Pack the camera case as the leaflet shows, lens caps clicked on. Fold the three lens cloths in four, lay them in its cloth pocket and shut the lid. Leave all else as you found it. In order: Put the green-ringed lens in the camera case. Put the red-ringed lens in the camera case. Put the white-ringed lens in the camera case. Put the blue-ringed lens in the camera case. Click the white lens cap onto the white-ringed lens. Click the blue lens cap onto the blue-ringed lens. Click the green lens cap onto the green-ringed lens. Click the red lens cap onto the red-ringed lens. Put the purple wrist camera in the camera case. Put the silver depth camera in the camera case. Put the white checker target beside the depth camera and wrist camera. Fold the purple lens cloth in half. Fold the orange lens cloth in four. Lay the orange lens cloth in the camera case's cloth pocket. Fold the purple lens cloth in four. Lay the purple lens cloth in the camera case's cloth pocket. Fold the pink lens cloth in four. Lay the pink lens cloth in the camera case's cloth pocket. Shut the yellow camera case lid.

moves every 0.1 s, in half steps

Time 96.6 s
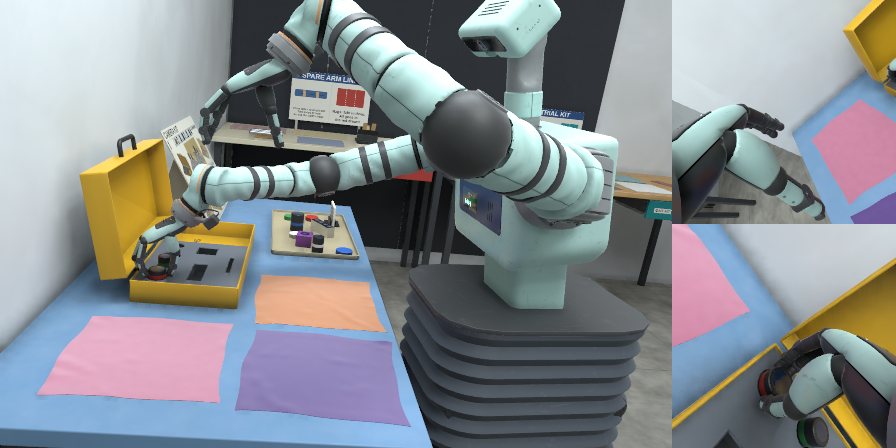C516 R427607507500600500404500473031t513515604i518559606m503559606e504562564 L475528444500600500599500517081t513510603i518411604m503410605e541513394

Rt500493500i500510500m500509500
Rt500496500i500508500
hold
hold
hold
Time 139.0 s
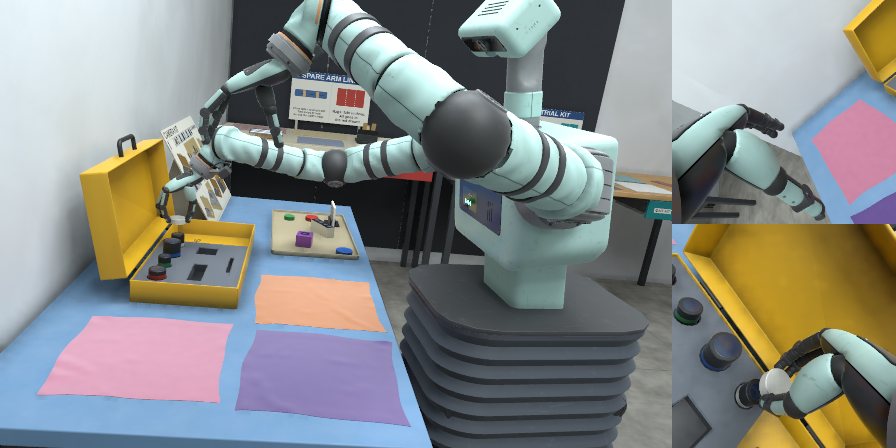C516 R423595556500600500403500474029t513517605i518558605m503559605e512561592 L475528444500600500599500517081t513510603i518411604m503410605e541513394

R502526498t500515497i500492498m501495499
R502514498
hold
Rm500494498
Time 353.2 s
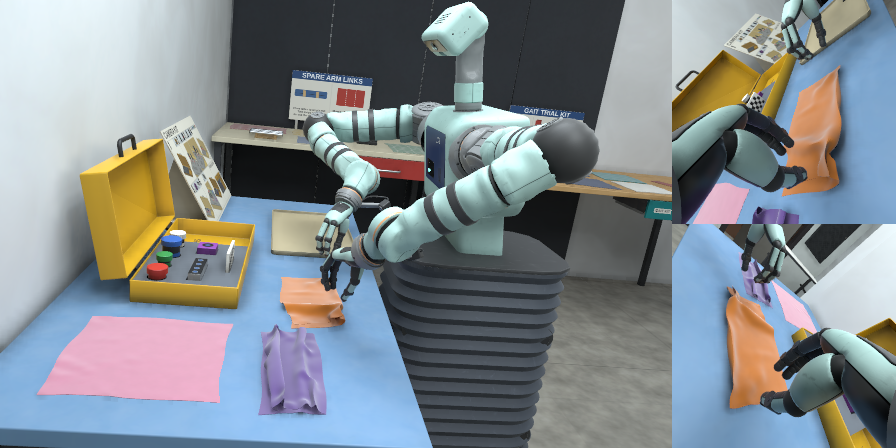C516 R512602551490598483446480418030t513518605i518561606m503560605e498545643 L516602495486598515565520427028t513481605i518440605m503440605e588520445

R487498483504486500500 L501496516496512498500i500495500m500495500e478490500
R482498477506482500500 L500496522494514498500e474494500
R478500470506476498500t500499500 L502496526494520498500e474508498
R473500464508470497500 L502496532494524496500
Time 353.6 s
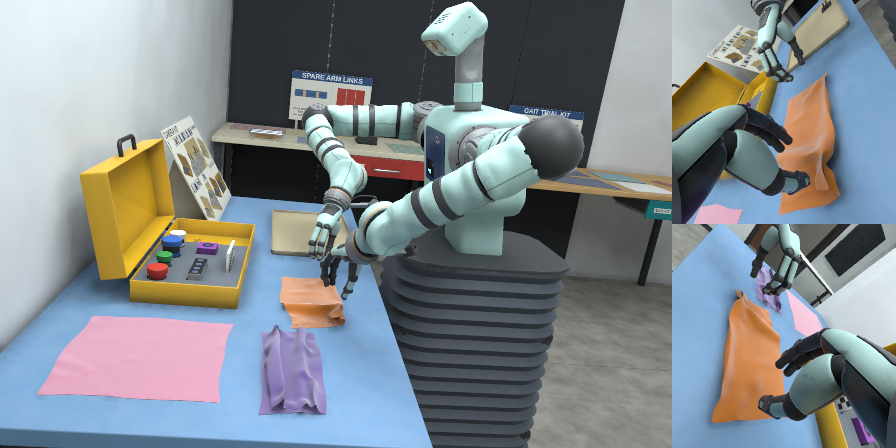C516 R507603545493599487460485409036t513515604i518563606m503564605e497539639 L516603500490599513555516418035t513485605i518437605m504437605e583519445

R471498460508468499500 L499496536492526495500
R471498458508468499500 L499498536490528497500
R471500458508468497500 L499498536490528497500
R473500460508468497500e525410404 L499498536490526495500
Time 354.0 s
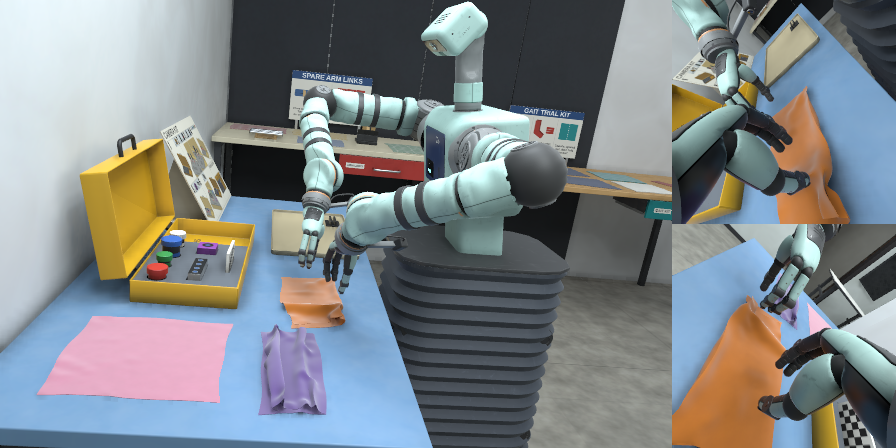C516 R500604535498600493484493402036t513515604i518563606m503564605e498526626 L516603507496600507537508407036t513485605i518437605m504437605e579529444

R474498468508474499500e531424408 L500498532492522497500
R476492470504480502500e518478447 L500498526494518498500
R482494471502480502500e495546492 L500498524496518498500
R484500473504478500500 L498500526494518498500
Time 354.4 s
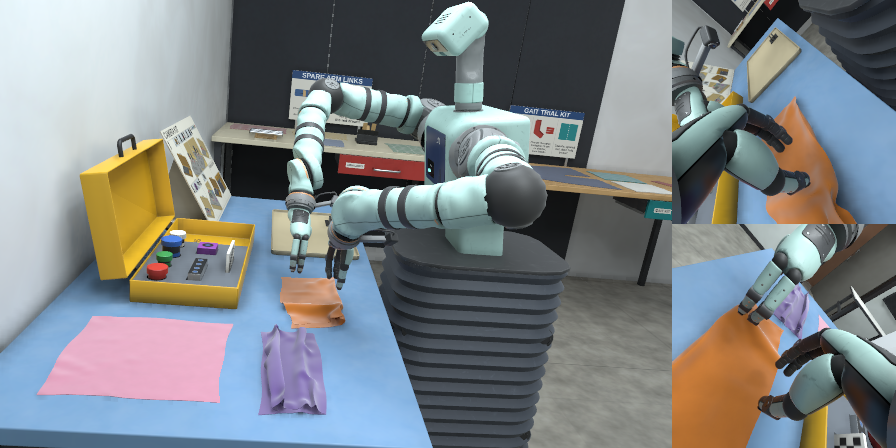C516 R495604528498600497501497400036t513515604i518563606m503564605e501520614 L516604512498600503523503403036t513485605i518437605m504437605e573537444

R482510473506476498500 L498508532494520498500
R488520471506478498500 L496518532496518498500
R500530474502488498500 L494528526
R506534478 L496534520498502500500
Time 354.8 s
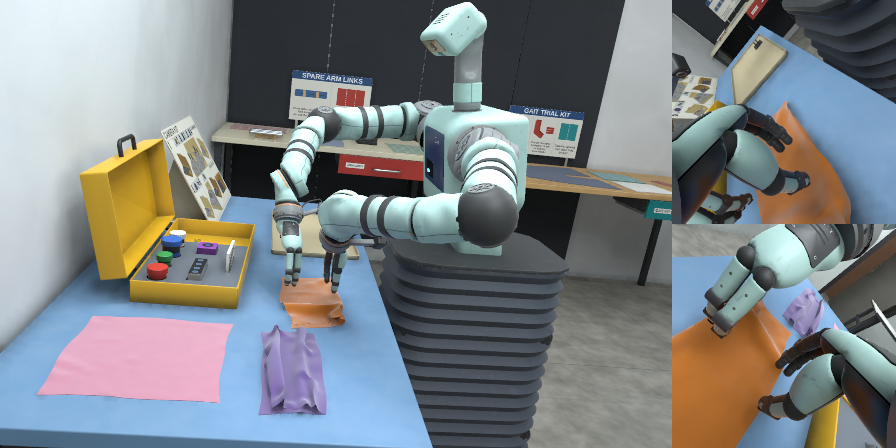C516 R493610521501600500513500401036t513515604i518563606m503564605e501538611 L514609518500600500513500401036t513485605i518437605m504437605e566546446

R509532485 L497532518
R509526491 L495526516
R506520494 L495520512
R506512498 L497512508
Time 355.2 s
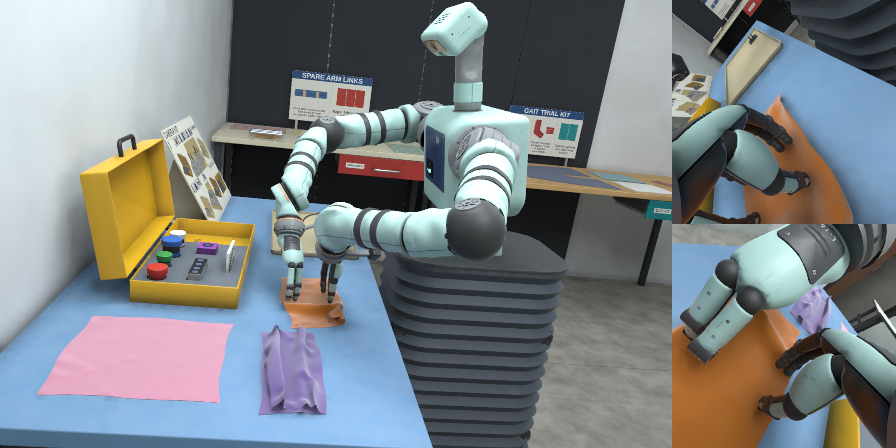C516 R494615519500600500513500401036t513515604i518563606m503564605e503544608 L513615521500600500513500401036t513485605i518437605m504437605e563553448

R504504500
R502498502
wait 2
R502496502
hold
R502498502 L502498502
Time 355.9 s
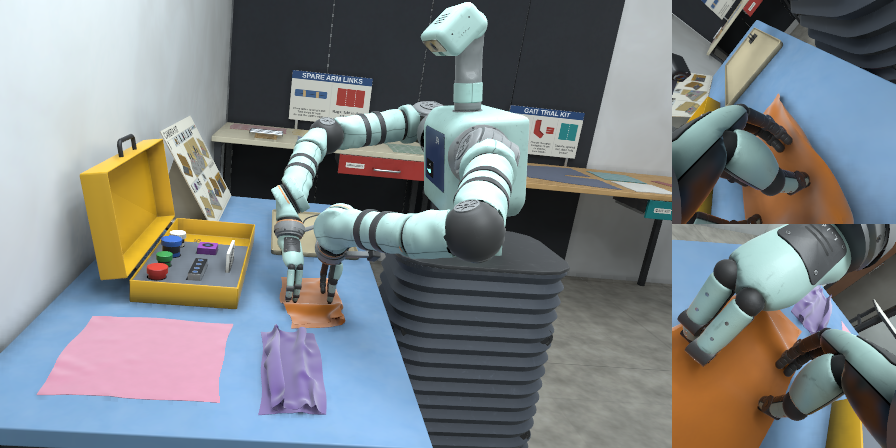C516 R494616519500600500513500401036t513515604i518563606m503564605e504544607 L513616521500600500513500401036t513485605i518437605m504437605e563553448

R502502502 L502500502
R504504502
R504504502
R502502502 L502498502
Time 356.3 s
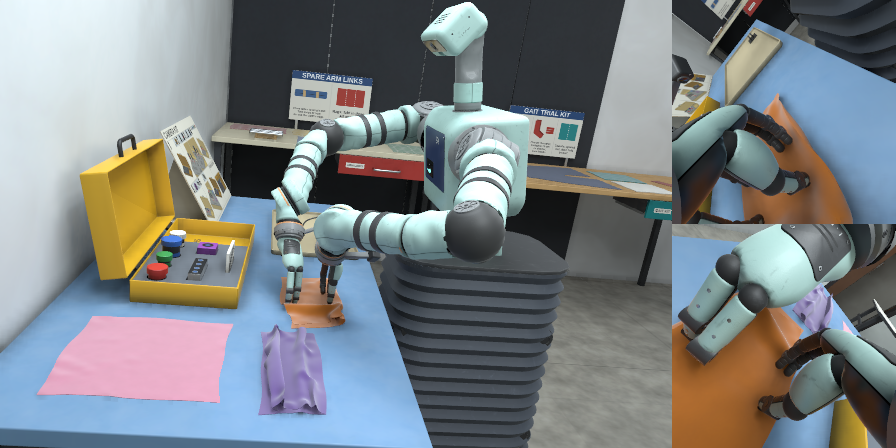C516 R494617519500600500513500401036t513515604i518563606m503564605e504545607 L513616521500600500513500401036t513485605i518437605m504437605e563554448

R502502502 L502500502
R502504502i500500499 L502502502
Ri500501499
hold
hold
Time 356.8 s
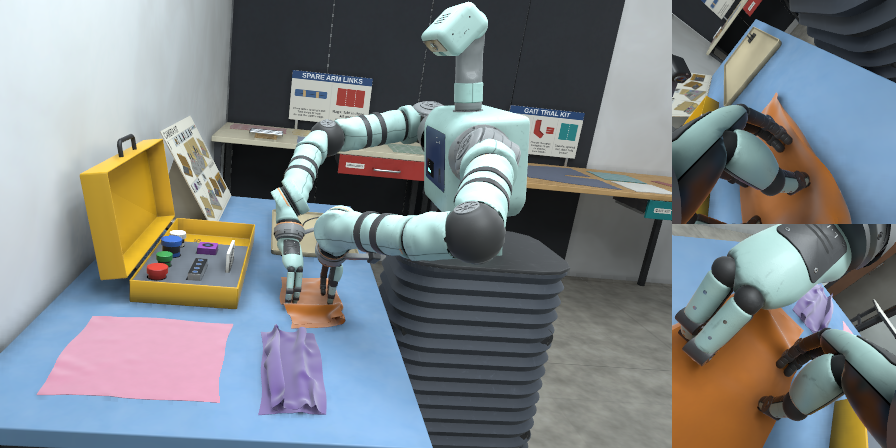C516 R494618519500600500513500401036t513515604i518564605m503563605e504546607 L513617521500600500513500401036t513485605i518437605m504437605e563554448

Rt500502500i500499500m500498500 Lt500496500i500502500m500502500
Rt500505500i500496500m500495500 L502500500t500494500i500505500m500505500
Lt500494500i500505500
R504502502t500505500i500496500m500496500 L500500502t500495500i500505500m500505500
Rt500504500m500496500 L500502502t500495500i500505500m500505500
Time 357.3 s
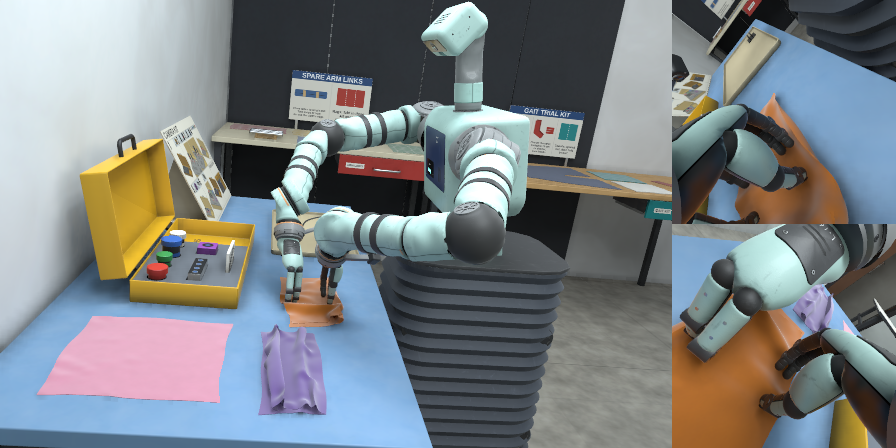C516 R494617519500600500513500401030t513517604i518560605m503559605e504546607 L513617521500600500513500401026t513479605i518441605m504441605e563554448

Rt500504500i500497500m500496500 Lt500495500i500505500m500505500
R502502502t500504500m500496500 Lt500495500i500505500m500505500
Rt500505500i500497501m500496500 Lt500495500i500505500m500505500
Rt500505500m500496501 Lt500494500i500506500m500505500
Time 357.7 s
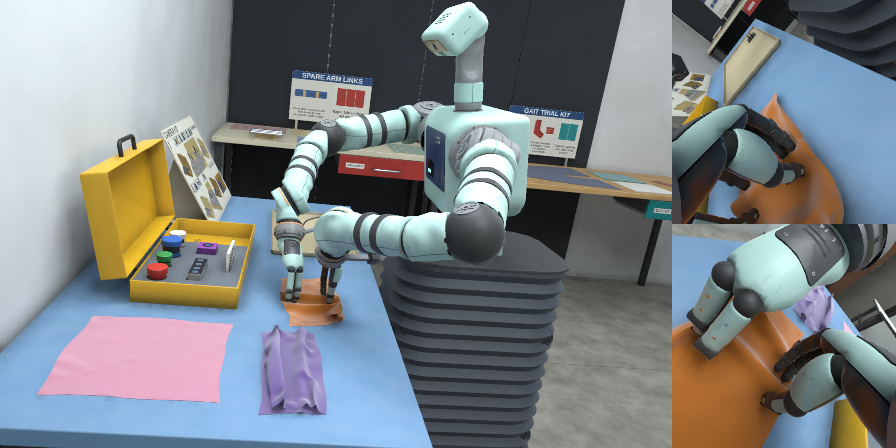C516 R494617519500600500513500401022t512520605i518557605m503554605e504546607 L513617521500600500513500401014t513474605i518448606m504448605e563554448

Rt500505500i500496500m500496500 Lt500494500i500506500m500505500
R502504502t500505500i500495500m500495500 Lt500494500i500506500m500505500
Rt500505500i500495500m500495500 Lt500493500i500507500m500505500
Rt500505500i500495500m500495500 Lt500492499i500507499m500506500
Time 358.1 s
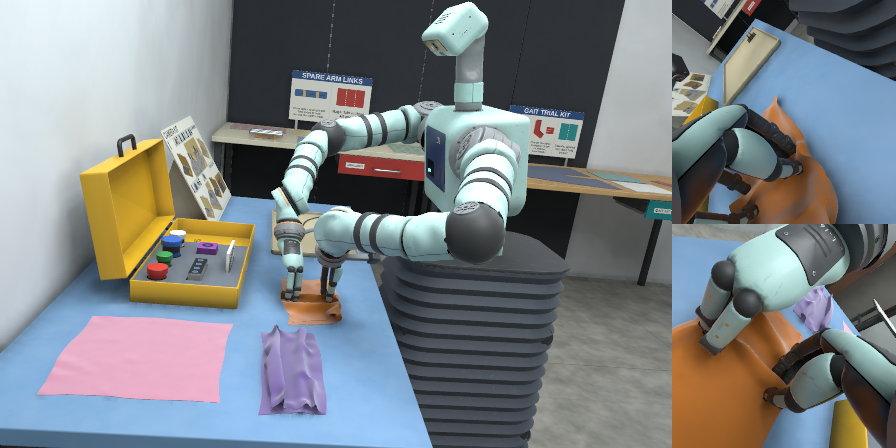C516 R494617519500600500513500401012t512526605i518552605m504548605e504546607 L513617521500600500513500401005t512471606i518453606m504453606e563554448

Rt500505500i500495500m500495500 Lt501497499i500508498m500506500
Rt500505500i500495500m500495500 Li499507498m500506500
Rt500506500i500494500m500495500 Lt501494498i499502499m500503499
Ri500494500m500494500 Lt501488497i499504499m500502498
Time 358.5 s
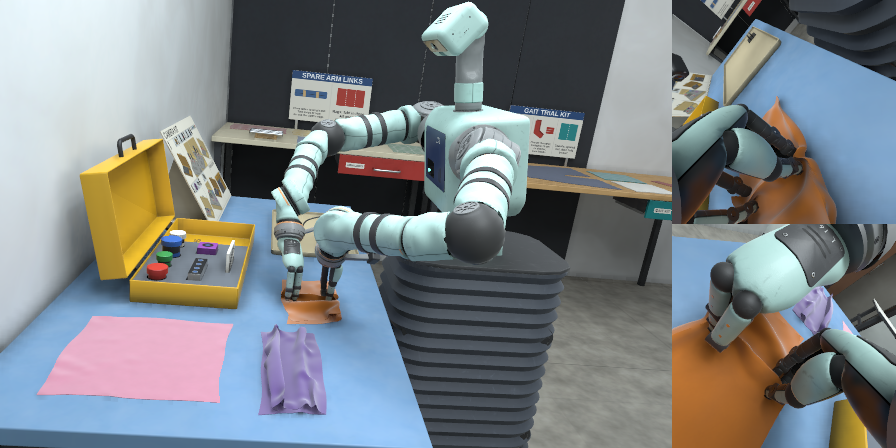C516 R494617519500600500513500401005t512528605i518547606m503544606e504546607 L513617521500600500513500401000t512471606i518459605m504458606e563554448

Rt500502499i500493499m500496499 Lt502482495i499506498m500503498
R502504504i500493498m500499499 L502500500t503479493i499509496m500504497
Rt501511497i499495498m500496498 Lm500505497
Rt501516496i499493497m500495498 L502502502
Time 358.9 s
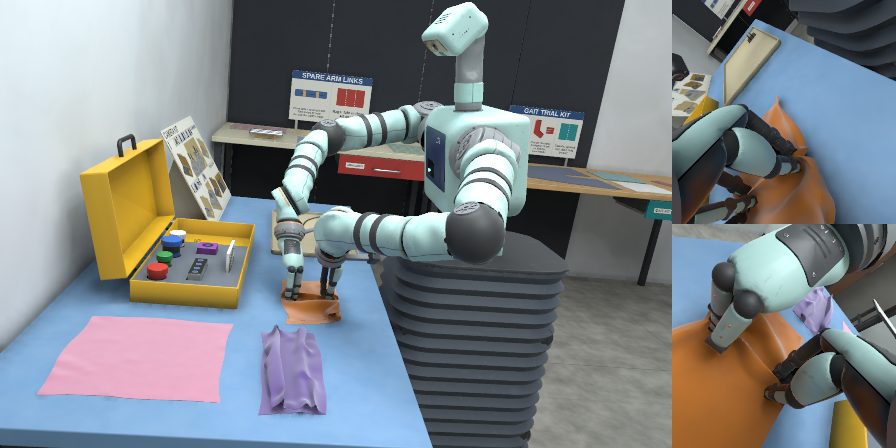C516 R494617519500600500513500401002t512528605i518543606m503542606e504546607 L513617521500600500513500401000t512469606i518458605m503457605e563554448

Rt502520494i499490496m501494497
Ri499490496m501494497
hold
R502502502
hold
hold
hold
hold
R502504502
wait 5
R502502502
hold
hold
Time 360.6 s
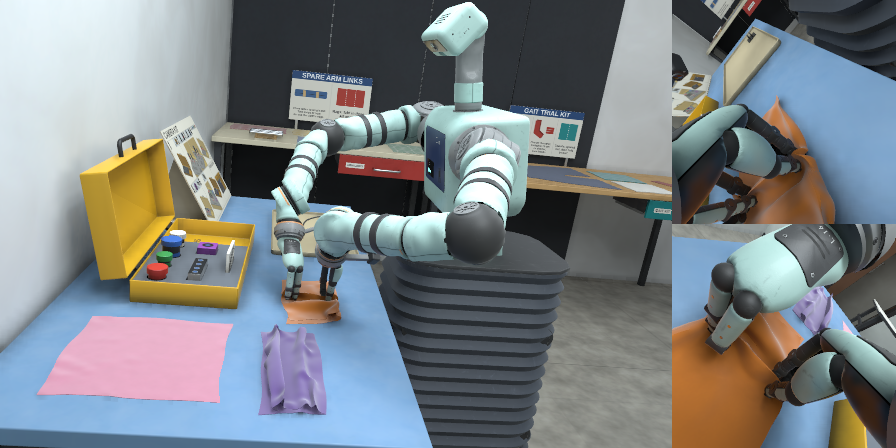C516 R494617519500600500513500401001t513529605i519543606m503542606e504545607 L513617521500600500513500401000t512468605i518458606m503457605e563554448

R502498502 L502498502
R502494502 L502492502
R502488502 L502486502
R504480502 L502480502
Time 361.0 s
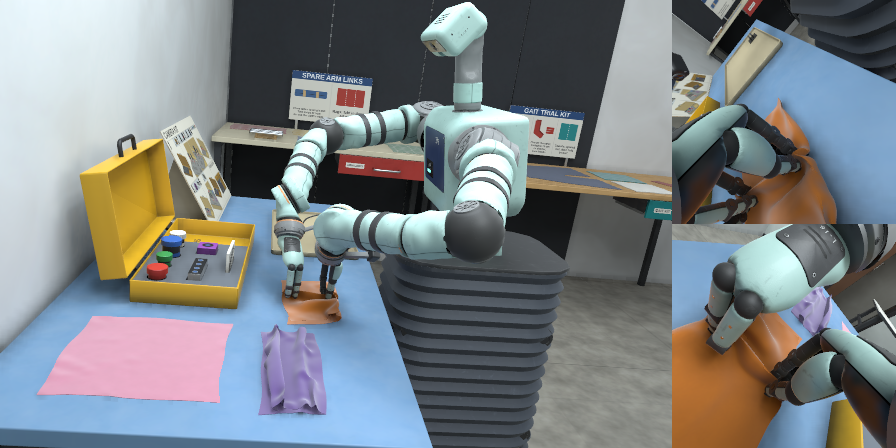C516 R494616519500600500513500401000t513530605i519543606m503542606e504545607 L513616521500600500513500401000t512468605i518458606m503457605e563554448

R504472502 L502474502
R502470502 L502468502
R502468502 L502468502
R502468502 L502468502502500500500
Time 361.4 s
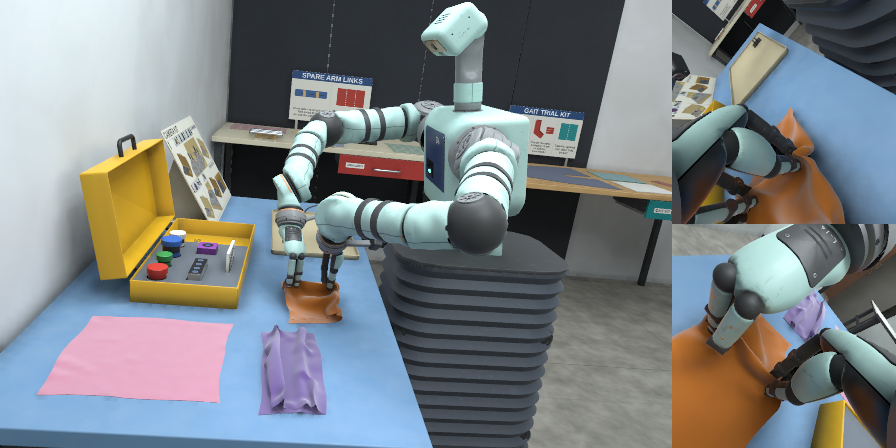C516 R494609519500600500513500401000t513530605i519543606m503542606e503540608 L513609521500600500513500401000t512468605i518457606m503458605e563550447

R504468502 L502468500
R502468502 L502470502
R502468502 L502468502
R504468502 L502468502
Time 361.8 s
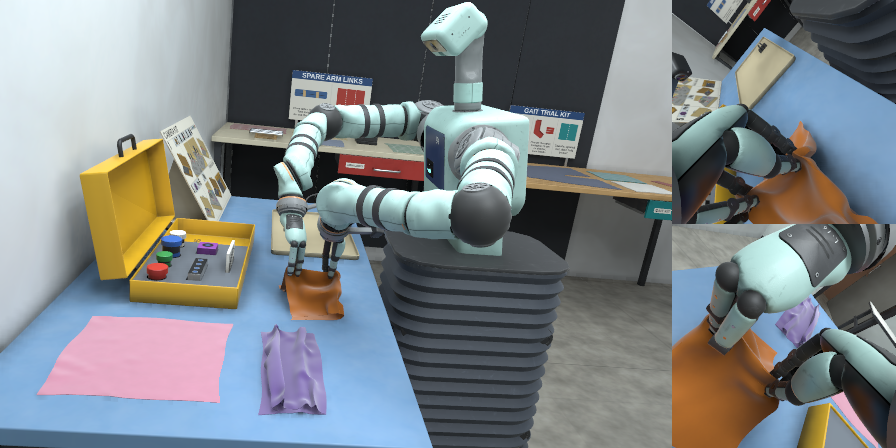C516 R494603519500600500513500401000t513530605i519543606m503542606e502536609 L513603521500600501513501401000t512468605i518457606m503458605e563546446

R502468502 L502470502
R502468502e500480498 L502468502
R502468502 L502468502
R502468502 L502470502
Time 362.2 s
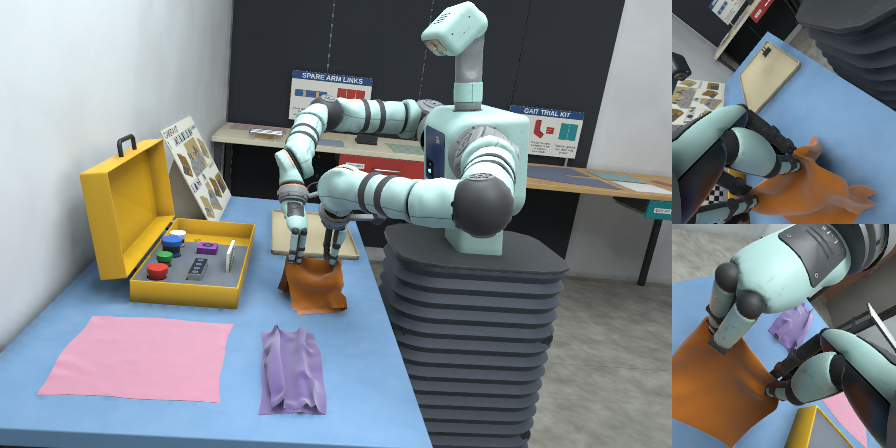C516 R494597518500600500513500401000t513530605i519543606m503542606e502531610 L513597521500600501513501401000t512468605i518457606m503458605e563543446

R502468502 L502470502
R502468502 L502468502
R502470504 L502468502
R504468502 L502468502
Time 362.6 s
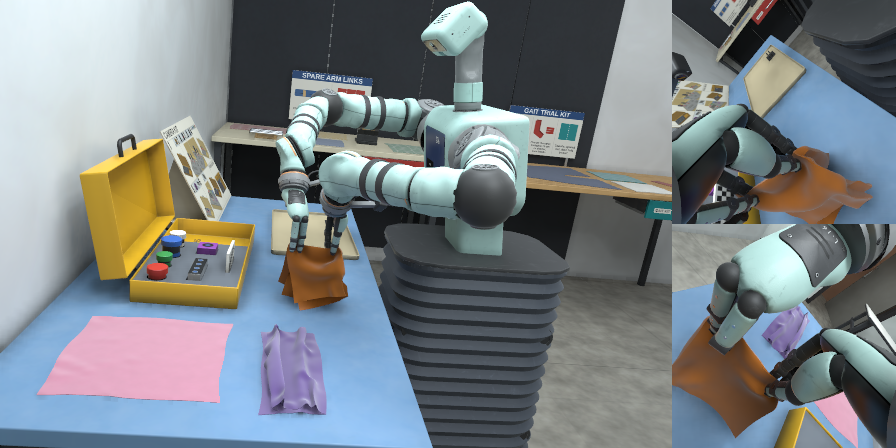C516 R494590519500600500513500401000t513530605i519543606m503542606e501527611 L513590521500600500513501401000t512468605i518457606m503458605e563539446

R504468502 L502468502
R502470502 L502470502
R502472502 L502472502
R502476502 L502476502
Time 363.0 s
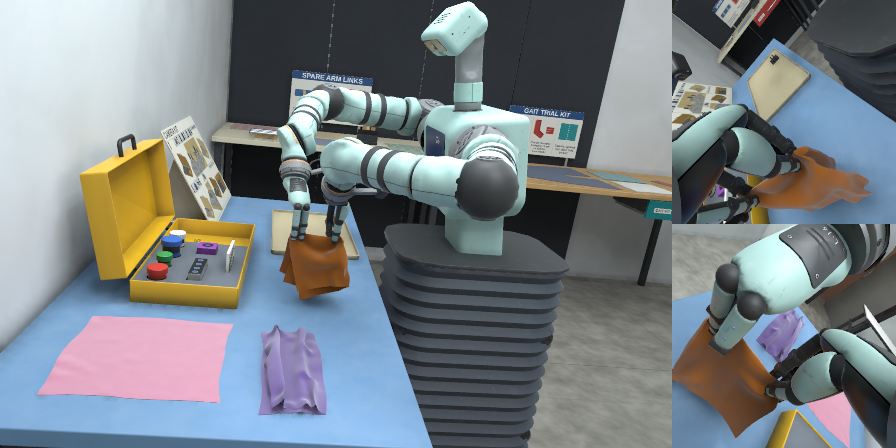C516 R494584518500600500513500401000t513530605i519543606m503542606e501524611 L513584521500600501513501401000t512468605i518457606m503458605e564536446

R502482502 L502482502
R502486502 L502488502
L502492502
hold
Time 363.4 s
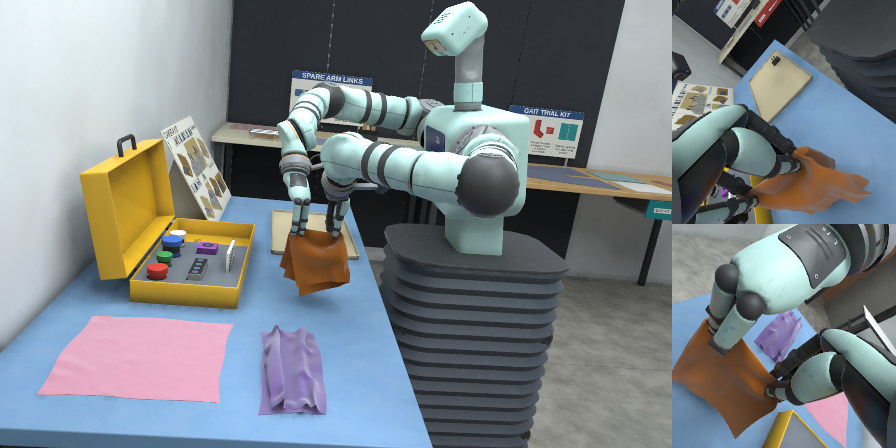C516 R494582518500600500513500401000t513530605i519543606m503542606e501522612 L513582521500600501513501401000t512468605i518457606m503458605e564535446

hold
hold
hold
L504498502
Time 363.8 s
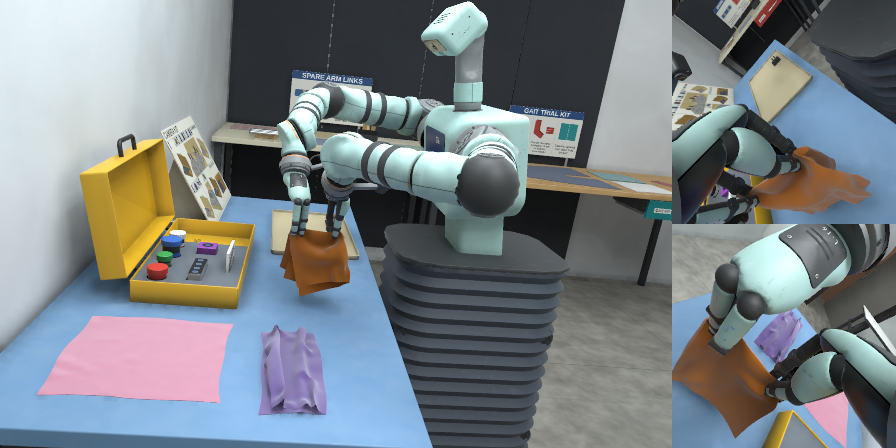C516 R494582518500600500513500401000t513530605i519543606m503542606e501522612 L513582521500600501513501401000t512468605i518457606m503458605e564535446

hold
hold
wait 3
R498494506 L498494504500498500500
R493490510500502502500 L493492508
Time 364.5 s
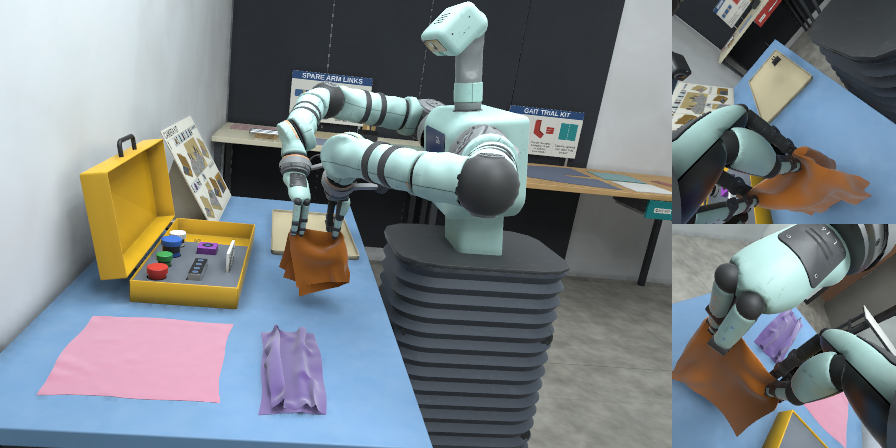C516 R494582519500600500513500401000t513530605i519543606m503542606e501522612 L512582521500600501514501401000t512468605i518457606m503458605e563535446

R487488511 L487490511498498502500
R483486513500504502500 L483486513498498504500
R477482516500506504500e499486510 L479482516500498504500
R474480520500506504500e499482512 L475480518500496504500
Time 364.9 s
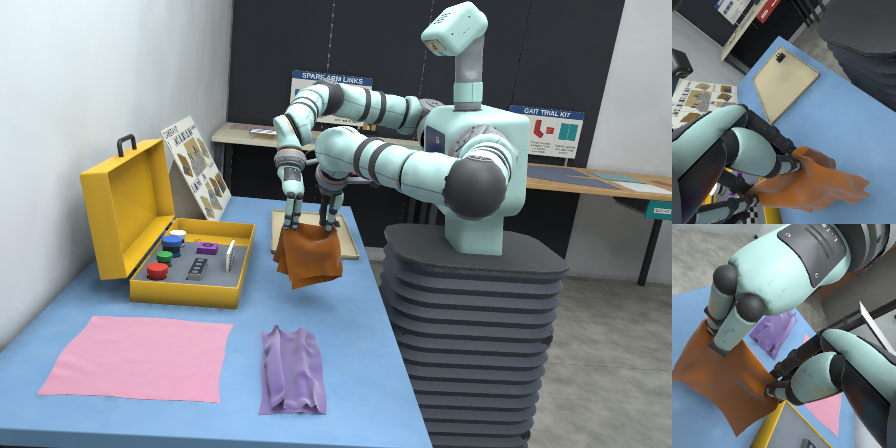C516 R489579521498600500510500400000t513530605i519543606m503542606e501520614 L508579524498600500515500401000t512468605i518457606m503458605e559537447

R472480520500506504500 L473480518500496504500
R470480520500506504500 L471480518500496506500
R472478520500504504500 L471480518500496506500
R472478520498504506500 L473480518500496504500
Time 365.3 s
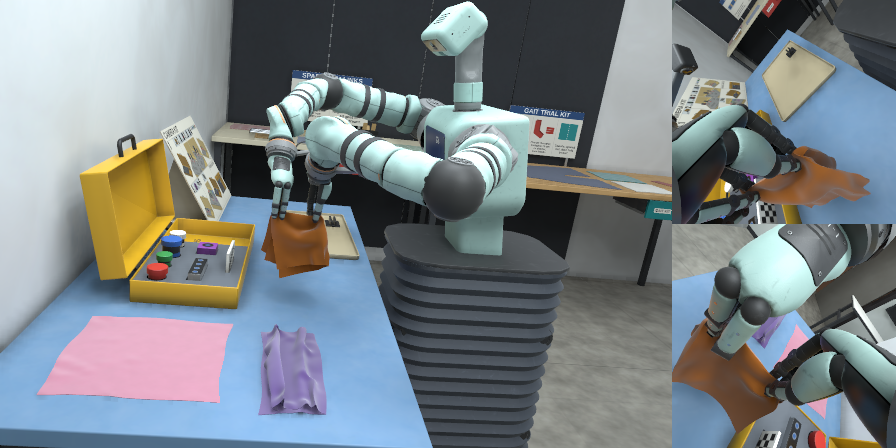C516 R482575525495600500506500400000t513530605i519543606m503542606e500517618 L501575527495600499518500402000t512468605i518457606m503458605e552539449

R472480520498506506500 L472480520500496504500
R472480520500506504500 L472480520500496506500
R473480518500506504500 L473480518500496506500
R471480518500506504500 L473482518500496504500
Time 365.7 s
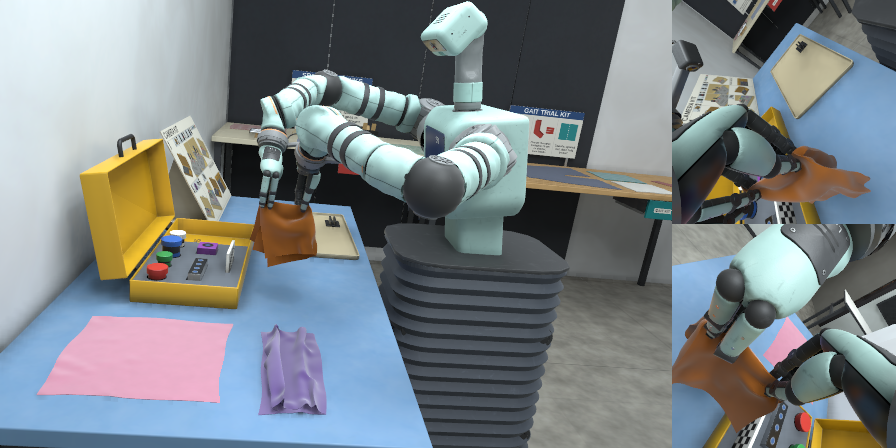C516 R477572529492600499502499400000t513530605i519543606m503542606e500516621 L495572531492600499520501402000t512468605i518457606m503458605e545539453

R470484520500506504500 L471484518500496504500
R469488518500506504500 L469486516500498506500
R469490518500504504500 L469490514
R467492515500504504500 L469494516500498504500
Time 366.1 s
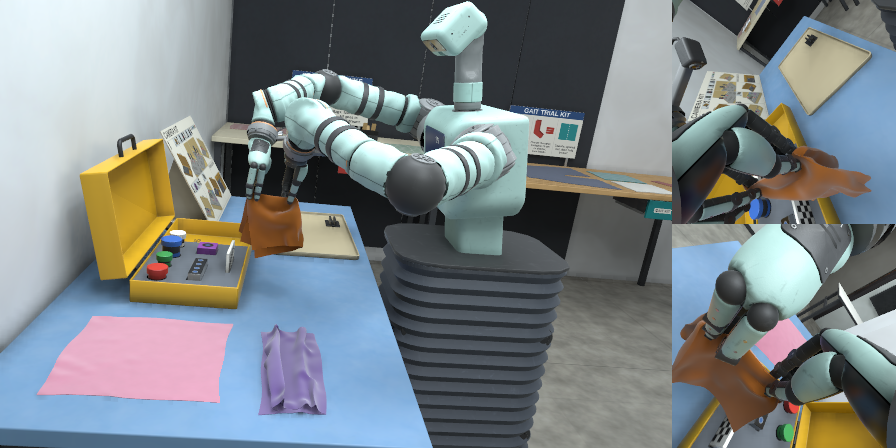C516 R468569533489599499497499400000t513530605i519543606m503542606e500516623 L487569534489599499522501403000t512468605i518457606m503458605e539540456

R465496515 L467496513
R467498515498504502500 L465496511
R467498513498504504500 L465498513500498504500
R465498513500504504500 L467500513
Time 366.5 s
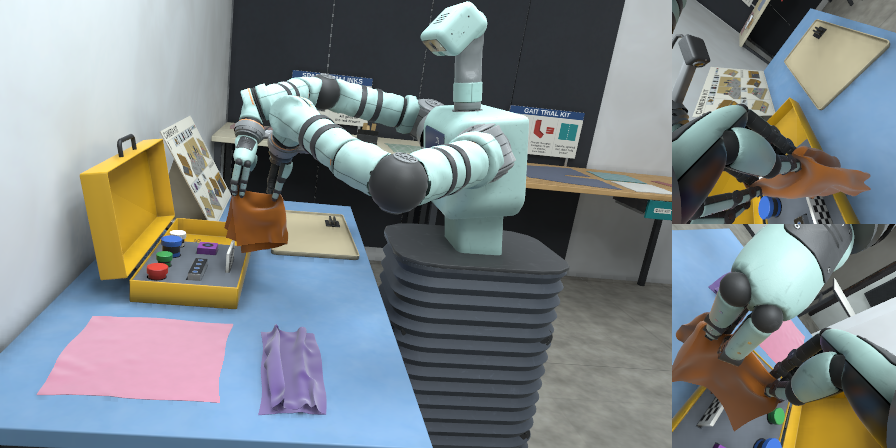C516 R460569536487599499495498400000t513530605i519543606m503542606e499518624 L478569537488599498524501403000t512468605i518457606m503458605e533541461

R465498513500504502500e501512488 L467498513
R467498513500504502500e501510488 L465498513500498504500
R467498513500504504500 L465498511
R465498515500504504500 L465498511
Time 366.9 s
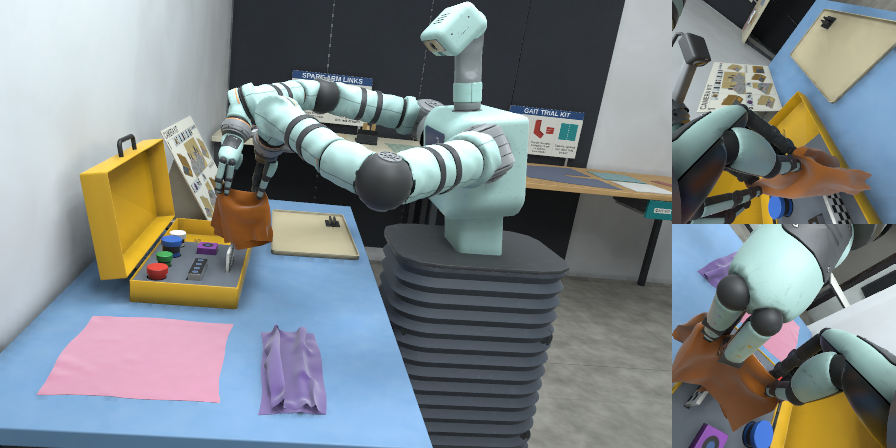C516 R453570538486599499492498400000t513530605i519543606m503542606e499521622 L471570539486599498524502403000t512468605i518457606m503458605e528541465

R465496515498504504500 L465498513502498504500
R467498515 L467498513
R467500513500504502500 L467498513500498504500
R465498513500504504500 L465498513
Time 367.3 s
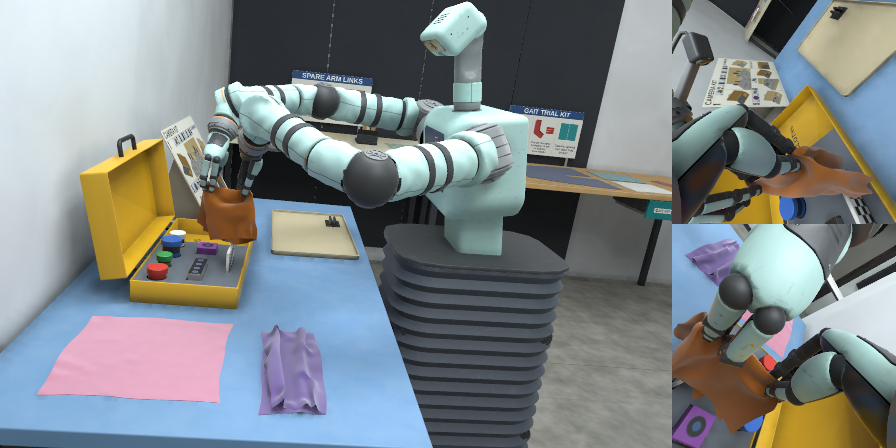C516 R443570541484599499489497401000t513530605i519543606m503542606e499524619 L462570542485599499525503403000t512468605i518457606m503458605e523542470

R469500514500504504500 L467500512
R473504516500504504500 L471504514500498504500
R477510516 L477508514
R483514517500502502500 L483514515
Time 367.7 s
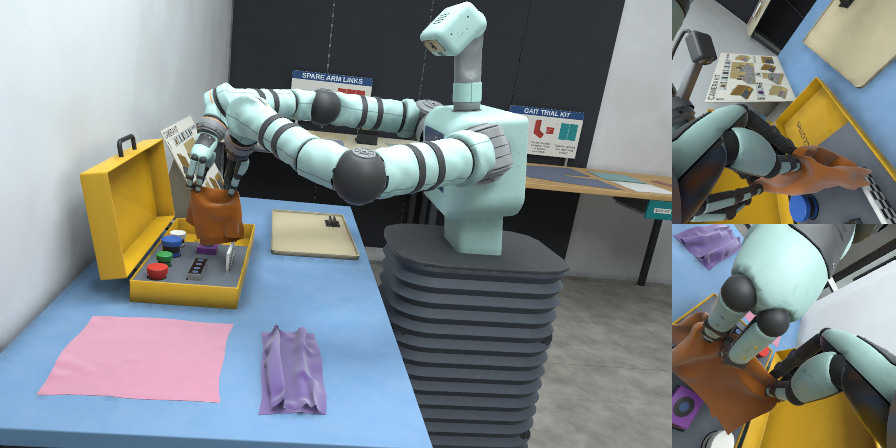C516 R436572544483598499487497401000t513530605i519543606m503542606e500527614 L454572545483599498526503404000t512468605i518457606m503458605e520542475

R490520519 L489522517
R496526520 L495528518
R500530520 L499530518
R502530520 L501530518
